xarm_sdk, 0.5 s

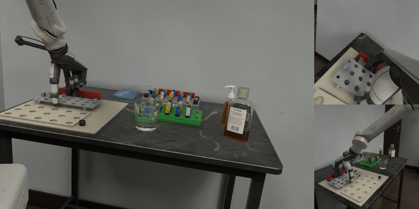R 804 -120 781, 0 0 -100, 92 -39 0, 98, tips 21 6 176, 33 125 178, 9 126 178, -14 58 94, -31 55 85. Base. Camera -288 -203 1078, 93 -24 -27, -22 -97 9
arm.set_servo_cartesian([804.5, -119.6, 781.2, 179.8, 0.0, 66.9])
arm.set_gripper_position(610)
arm.move_thumb(21.1, 6.5, 176.5)
arm.move_index(33.5, 125.2, 177.6)
arm.move_middle(8.6, 125.8, 177.8)
arm.move_ring(-13.8, 57.6, 93.7)
arm.move_little(-30.6, 55.1, 84.7)
base.move(0.0, 0.0, 0.0)

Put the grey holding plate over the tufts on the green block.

arm.set_servo_cartesian([805.3, -119.6, 781.2, 179.8, 0.0, 66.9])
arm.set_gripper_position(501)
arm.move_thumb(22.1, 24.1, 176.6)
arm.move_index(33.6, 116.5, 177.8)
arm.move_middle(9.1, 118.2, 176.8)
arm.move_ring(-13.8, 57.6, 89.7)
arm.move_little(-29.6, 56.1, 80.7)
